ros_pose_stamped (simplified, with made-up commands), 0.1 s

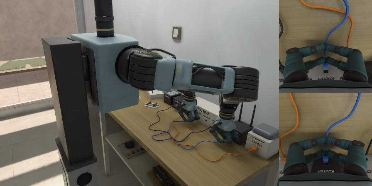R 515 -199 21, 3 0 -100, 0 100 0, 0, tips 19 -5 110, 19 7 110, -19 8 109, -19 -8 109. L 513 31 21, 2 1 -100, 4 100 1, 0, tips 19 5 109, 19 -8 109, -19 -8 109, -19 8 109. Base. Camera -225 -715 602, 46 80 -37, 86 -51 -2
right_pose: {position: {x: 0.5154, y: -0.1988, z: 0.0213}, orientation: {x: 0.002, y: 1.000, z: -0.001, w: 0.014}}
right_gripper: {position: 0.0000}
right_thumb: {thumb_x: 0.0186, thumb_y: -0.0052, thumb_z: 0.1096}
right_index: {index_x: 0.0186, index_y: 0.0073, index_z: 0.1098}
right_middle: {middle_x: -0.0186, middle_y: 0.0082, middle_z: 0.1091}
right_ring: {ring_x: -0.0186, ring_y: -0.0082, ring_z: 0.1091}
left_pose: {position: {x: 0.5126, y: 0.0312, z: 0.0211}, orientation: {x: 0.021, y: 1.000, z: 0.006, w: 0.011}}
left_gripper: {position: 0.0000}
left_thumb: {thumb_x: 0.0186, thumb_y: 0.0053, thumb_z: 0.1094}
left_index: {index_x: 0.0186, index_y: -0.0076, index_z: 0.1095}
left_middle: {middle_x: -0.0186, middle_y: -0.0083, middle_z: 0.1090}
left_ring: {ring_x: -0.0186, ring_y: 0.0078, ring_z: 0.1089}
base: {forward: 0.0000, left: 0.0000, turn_left: 0.000}

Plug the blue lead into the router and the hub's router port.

right_pose: {position: {x: 0.5211, y: -0.1980, z: 0.0205}, orientation: {x: 0.004, y: 1.000, z: 0.001, w: 0.030}}
right_gripper: {position: 0.0004}
right_thumb: {thumb_x: 0.0186, thumb_y: -0.0012, thumb_z: 0.1066}
right_index: {index_x: 0.0186, index_y: 0.0014, index_z: 0.1065}
right_middle: {middle_x: -0.0186, middle_y: 0.0044, middle_z: 0.1058}
right_ring: {ring_x: -0.0186, ring_y: -0.0044, ring_z: 0.1059}
left_pose: {position: {x: 0.5176, y: 0.0312, z: 0.0208}, orientation: {x: 0.021, y: 0.999, z: 0.009, w: 0.031}}
left_gripper: {position: 0.0004}
left_thumb: {thumb_x: 0.0186, thumb_y: 0.0022, thumb_z: 0.1073}
left_index: {index_x: 0.0186, index_y: -0.0017, index_z: 0.1057}
left_middle: {middle_x: -0.0186, middle_y: -0.0043, middle_z: 0.1065}
left_ring: {ring_x: -0.0186, ring_y: 0.0040, ring_z: 0.1064}
base: {forward: 0.0001, left: 0.0000, turn_left: 0.000}
